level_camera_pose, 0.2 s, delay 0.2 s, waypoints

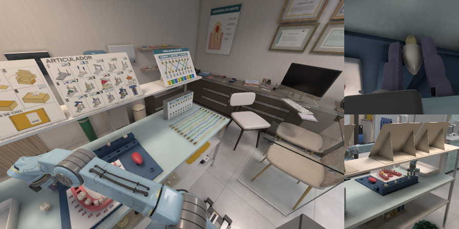R -627 660 286, 0 100 0, -93 0 37, 21. Base. Camera 696, 0 56 83, 100 0 0
R343665321500600500407500537021 B500500500

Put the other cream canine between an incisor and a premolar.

R343664321500600500407500537000
